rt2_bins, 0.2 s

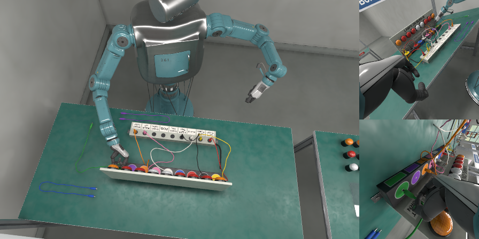R 607 -393 87, 74 -46 -50, 41 89 -22, 0, tips 19 39 107, 19 50 108, 6 45 62. L 370 398 189, -17 -20 -96, -77 64 0, 10, tips 18 -29 106, 18 -64 107, 7 -44 75. Base. Camera 919 -156 1293, -40 11 -91, 20 98 3

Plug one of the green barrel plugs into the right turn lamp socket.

0 128 128 124 128 128 128 255 128 128 128 128 128 128 128 128 128 128 128 128 128 128 128 229 128 128 128 128 128 128 128 128 128 128 128 128
